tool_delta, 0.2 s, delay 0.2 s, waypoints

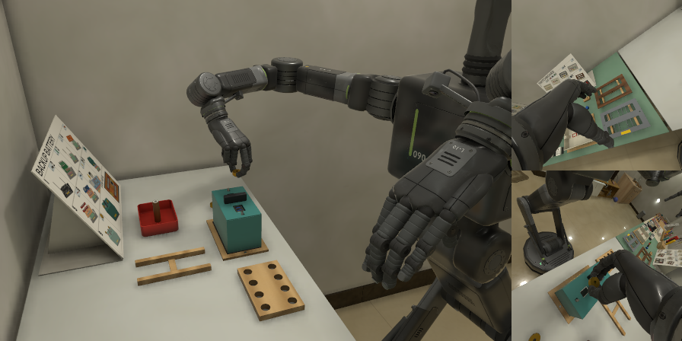R -50 449 974, 0 100 0, 70 1 -71, 16, tips 15 31 124, 23 62 126, 5 63 125, -10 43 56, -22 42 51. L 183 288 394, 0 100 0, 91 0 42, 96, tips 15 12 123, 21 -106 124, 4 -106 125, -13 -107 122, -28 -104 102. Base. Camera 627, 0 42 91, 100 0 0

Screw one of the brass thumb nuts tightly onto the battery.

R466541501499500464486t502514496i499492498m500493498r500500500l500500500 L500501499500500500500 B500500500
